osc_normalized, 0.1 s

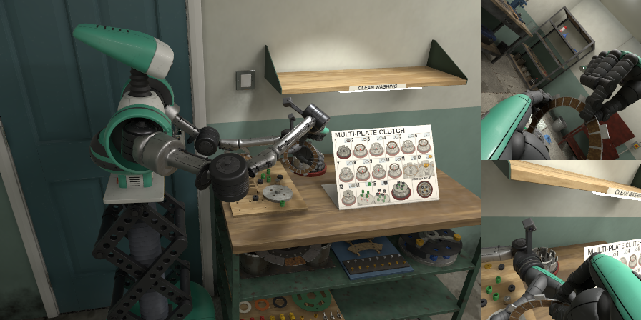R 551 -84 291, -19 41 -89, 69 70 18, 0, tips 15 41 124, 16 54 126, 6 45 63, -10 43 56, -22 42 51. L 538 -92 235, -57 -82 4, -82 57 -1, 96, tips 15 27 114, 20 -120 115, 4 -119 118, -13 -121 113, -28 -116 94. Base. Camera 143 -1204 801, 15 88 -44, 99 -17 0

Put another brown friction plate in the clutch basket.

[0.000, 0.000, 0.000, 0.000, 0.000, 0.000, 1.00, 0.000, 0.000, 0.000, 0.000, 0.000, 0.000, 0.000, 0.000, 0.000, 0.000, 0.000, 0.000, 0.000, 0.000, 0.000, 0.000, 0.000, 0.000, 0.000, 0.000, 0.000, -1.00, 0.001, 0.032, -0.035, -0.001, -0.046, -0.034, 0.000, -0.060, -0.052, 0.004, 0.007, 0.003, -0.002, -0.027, -0.021, 0.000, 0.000, 0.000]
